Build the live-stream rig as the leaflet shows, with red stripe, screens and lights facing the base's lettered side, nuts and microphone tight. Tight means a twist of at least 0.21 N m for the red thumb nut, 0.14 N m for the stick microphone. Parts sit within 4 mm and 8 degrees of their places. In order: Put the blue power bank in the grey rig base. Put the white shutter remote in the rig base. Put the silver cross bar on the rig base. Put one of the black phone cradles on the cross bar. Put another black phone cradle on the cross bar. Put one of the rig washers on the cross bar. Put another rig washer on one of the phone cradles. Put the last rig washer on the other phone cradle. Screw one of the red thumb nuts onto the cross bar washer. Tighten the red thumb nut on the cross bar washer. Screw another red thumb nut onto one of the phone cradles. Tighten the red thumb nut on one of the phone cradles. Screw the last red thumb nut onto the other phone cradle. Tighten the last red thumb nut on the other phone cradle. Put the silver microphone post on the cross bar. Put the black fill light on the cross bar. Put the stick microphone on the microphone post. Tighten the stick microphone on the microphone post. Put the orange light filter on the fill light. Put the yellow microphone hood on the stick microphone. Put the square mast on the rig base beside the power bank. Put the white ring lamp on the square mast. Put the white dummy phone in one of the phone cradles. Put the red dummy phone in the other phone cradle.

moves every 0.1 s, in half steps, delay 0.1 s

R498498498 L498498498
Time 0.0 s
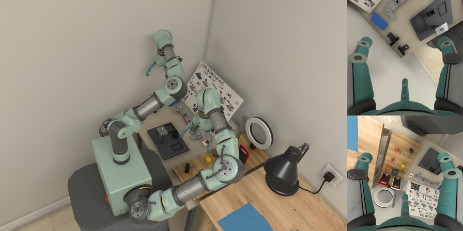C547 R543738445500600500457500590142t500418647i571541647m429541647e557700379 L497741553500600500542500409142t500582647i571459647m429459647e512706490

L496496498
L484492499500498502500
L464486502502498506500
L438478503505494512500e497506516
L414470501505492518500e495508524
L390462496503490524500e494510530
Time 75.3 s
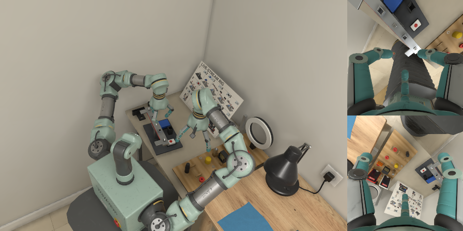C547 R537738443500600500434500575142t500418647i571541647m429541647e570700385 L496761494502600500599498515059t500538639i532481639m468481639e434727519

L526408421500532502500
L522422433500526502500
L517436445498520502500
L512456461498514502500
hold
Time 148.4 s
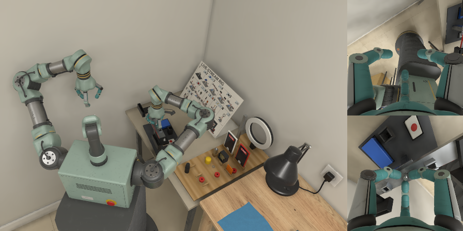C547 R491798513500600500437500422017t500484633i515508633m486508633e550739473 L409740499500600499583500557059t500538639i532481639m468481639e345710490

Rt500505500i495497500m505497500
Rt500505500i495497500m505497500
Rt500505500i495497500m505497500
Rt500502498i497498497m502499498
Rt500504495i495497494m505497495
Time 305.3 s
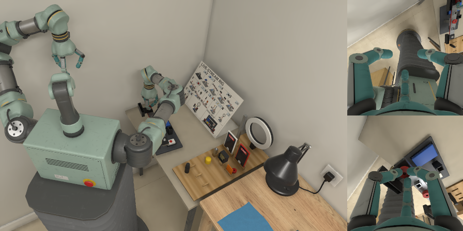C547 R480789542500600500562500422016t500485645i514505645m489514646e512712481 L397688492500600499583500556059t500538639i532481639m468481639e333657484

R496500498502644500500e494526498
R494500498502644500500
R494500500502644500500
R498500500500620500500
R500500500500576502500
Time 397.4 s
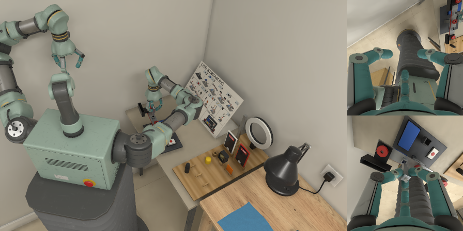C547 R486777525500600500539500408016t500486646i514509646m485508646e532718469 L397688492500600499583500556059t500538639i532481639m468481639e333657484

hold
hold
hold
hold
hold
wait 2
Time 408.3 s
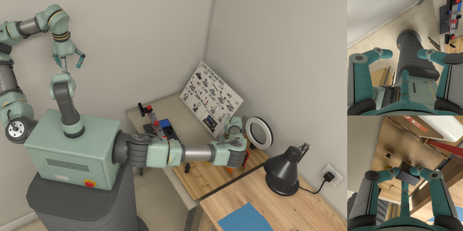C547 R585804471500600500549501413026t500479645i518510646m481511646e569716408 L397688492500600499583500556059t500538639i532481639m468481639e333657484

R496460498
R496436498
R490422501
R460422510500502500500
R425430522
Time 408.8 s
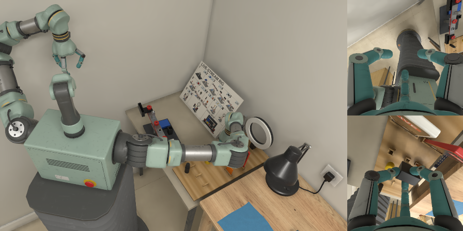C547 R584794472500600501549501413026t500479645i518510646m481511646e570713406 L398688492500600499583500556059t500538639i532481639m468481639e333657484

R398442533500504500500
R384450538
R376456541500504500500
R374458541500504500500
R374458541500504500500
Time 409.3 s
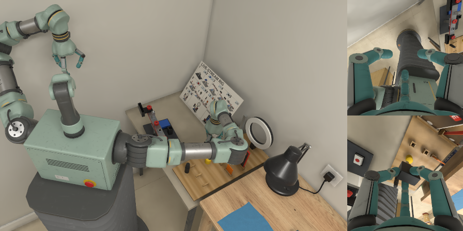C547 R562783479500600501547501412026t500479645i518510646m481511646e569711408 L397688492500600499583500556059t500538639i532481639m468481639e333657484

R376458539500504500500
R376458539500506500500
R376458539
R376458541500504502500e471500590
R374456541500504502500
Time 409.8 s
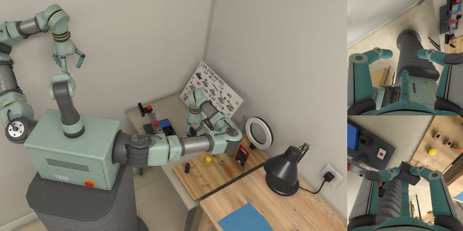C547 R536775488500600501544501410026t500479645i518510646m481511646e566713422 L397688492500600499583500556059t500538639i532481639m468481639e333657484

R374458541500504500500
R374458539500504500500
R376458539500504500500
R380460538500504500500
R396478534500504500500
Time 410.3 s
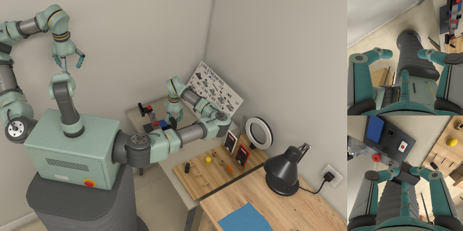C547 R510767497500600501541501409026t500479645i518510646m481511646e558712442 L397688492500600499583500556059t500538639i532481639m468481639e333657484

R415500527t500510496i484492492m516493492
R449522515500502502500
R476530505
R494524498
R500512496
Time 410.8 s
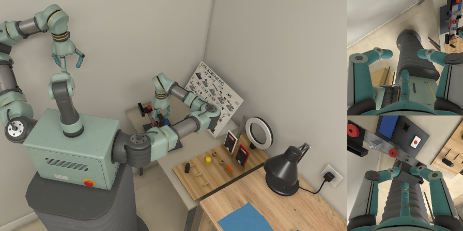C547 R496769502500600501539501408026t500479645i518510646m481511646e549714454 L397688492500600499583500556059t500538639i532481639m468481639e333657484

hold
hold
hold
hold
hold
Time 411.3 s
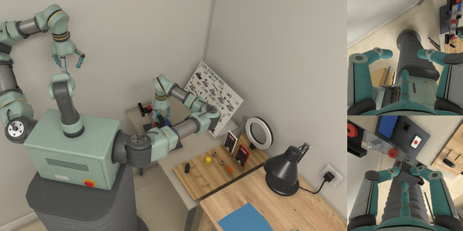C547 R497770502499600501540501408026t500479645i518510646m481511646e549715454 L397688492500600499583500556059t500538639i532481639m468481639e333657484

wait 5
R502498496
hold
hold
R500496498
hold
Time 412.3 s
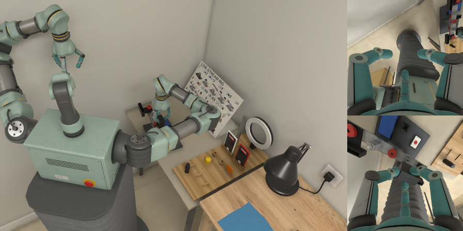C547 R497770501499600501540501408026t500479645i518510646m481511646e549715453 L397688492500600499583500556059t500538639i532481639m468481639e333657484

hold
R496502500500504498500
R494508502502506496500
R494510502
R496508502
R498508500
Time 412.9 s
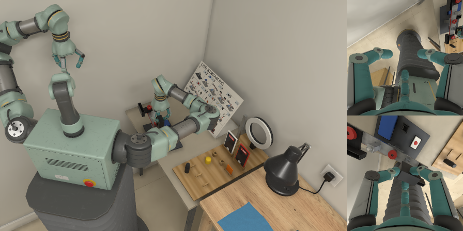C547 R496771502501600501537501407026t500479645i518510646m481511646e548716454 L397688492500600499583500556059t500538639i532481639m468481639e333657484

R500508498
hold
hold
hold
R500510498
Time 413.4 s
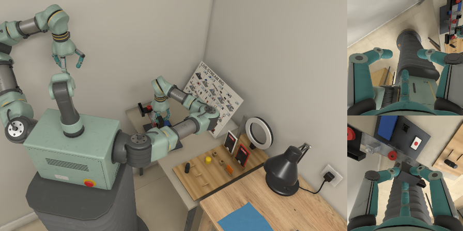C547 R496773502501600501537501407026t500479645i518510646m481511646e548717454 L397688492500600499583500556059t500538639i532481639m468481639e333657484

R498520498
R498526498
R498522498
R500512498
Rt500507497i487495494m513495494
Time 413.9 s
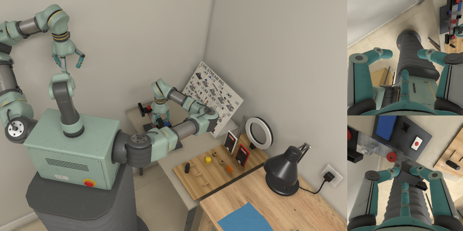C547 R496777502501600501537501407026t500479645i518510646m481511646e548719454 L397688492500600499583500556059t500538639i532481639m468481639e333657484

R500500496t500503499i496498498m504498498
Rt500499500i501500500m499500500
Rt500498500i502501500m498501500
Rt500497500i502502500m497502500
Rt500496500i503502500m497502500
Rt500494500i506504500m495503500
Rt500495501i505503500m496502501
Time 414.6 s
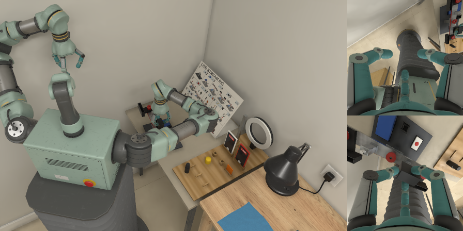C547 R496778502501600501537501407034t500475646i521512646m478513646e548720454 L397688492500600499583500556059t500538639i532481639m468481639e333657484

hold
hold
Rt500499500
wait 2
R500470498
R504442494500498500500t500504500i497499500m504498500
R517414477500492500500i496498500
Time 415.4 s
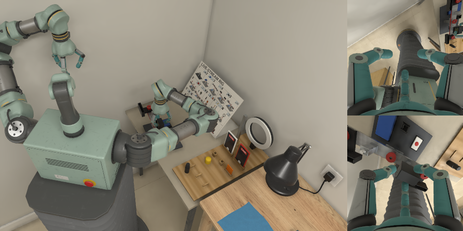C547 R496777502501600501537501407044t500470646i526515646m474515647e548719454 L397688492500600499583500556059t500538639i532481639m468481639e333657484

R536408454498484500500t500505500m504498500
R556422429498476500500t500502499m503498499
R573442410498472500500t500508497i490494496m510494496
R583466397500470500500t500502500i497498499m503498499
R588482393500470500500t500506499i492496497m508496497
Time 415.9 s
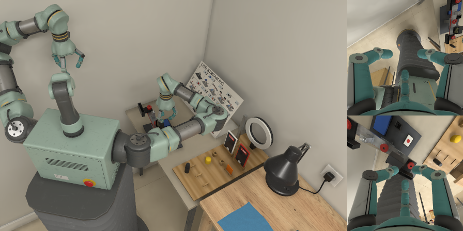C547 R505761493501600501548500412030t500476645i521512646m481511645e556708445 L397688492500600499583500556059t500538639i532481639m468481639e333657484

R588496391498470500500t500497502i504502502m495503502
R586508391498470500500
R581530398498468500500
R573554406498466500500
R560582423498466500500
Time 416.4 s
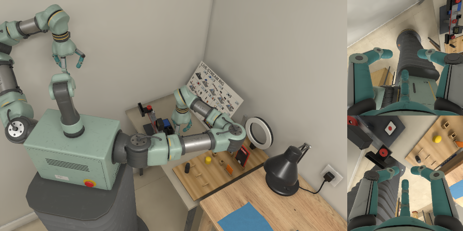C547 R523761470501600501566501425031t500476647i521511646m480512646e569705416 L397688492500600499583500556059t500538639i532481639m468481639e333657484

R549604439498466500500
R536618454500468500500
R528624464500470500500
R519618473500476500500
R511604479500482500500
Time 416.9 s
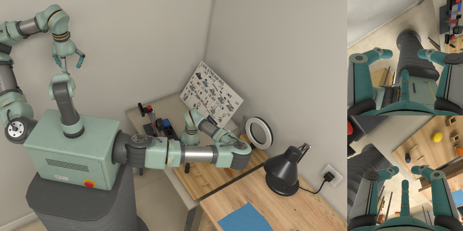C547 R534783457500600500582500443032t500476647i521512646m479512646e570708399 L397688492500600499583500556059t500538639i532481639m468481639e333657484

R505580488
R502558492
R500532496
hold
hold
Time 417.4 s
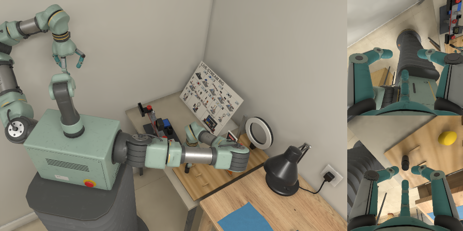C547 R536800455500600500587500450032t500476647i521512646m479512646e570712400 L397688492500600499583500556059t500538639i532481639m468481639e333657484

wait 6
R496496500
hold
hold
hold
hold
